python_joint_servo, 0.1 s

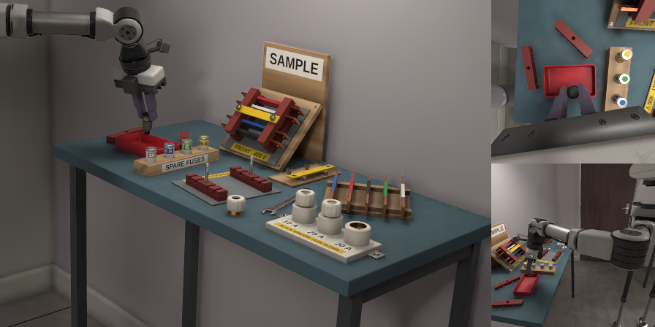R joints -51 94 89 105 102 77 -54, 811 -21 101, 35 -2 -94, -5 -100 1, 21. Torso joints 653. Camera -738 -1014 573, 86 41 -30, 44 -89 5
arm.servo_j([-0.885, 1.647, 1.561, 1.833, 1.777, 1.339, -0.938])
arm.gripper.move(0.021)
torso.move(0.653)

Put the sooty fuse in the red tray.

arm.servo_j([-0.883, 1.643, 1.564, 1.823, 1.779, 1.335, -0.930])
arm.gripper.move(0.000)
